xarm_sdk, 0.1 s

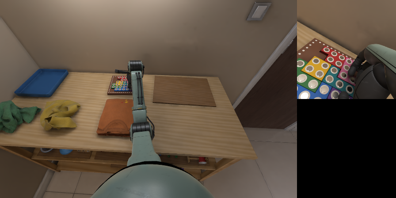R 790 194 31, -3 21 -98, 100 7 -1, 25, tips 22 26 129, 22 87 131, 8 53 89, -13 48 80. Base. Camera 109 6 644, 66 5 -75, 8 -100 0
arm.set_servo_cartesian([790.3, 193.8, 31.3, -179.2, -12.0, 93.9])
arm.set_gripper_position(186)
arm.move_thumb(22.2, 25.6, 129.3)
arm.move_index(22.0, 87.2, 130.9)
arm.move_middle(8.3, 52.7, 89.3)
arm.move_ring(-13.3, 48.4, 79.7)
base.move(0.0, 0.0, 0.0)

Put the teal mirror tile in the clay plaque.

arm.set_servo_cartesian([789.9, 192.5, 56.1, -180.7, -11.0, 95.2])
arm.set_gripper_position(287)
arm.move_thumb(18.2, 14.6, 142.3)
arm.move_index(20.0, 97.1, 142.9)
arm.move_middle(8.3, 52.9, 88.9)
arm.move_ring(-13.3, 48.5, 79.8)
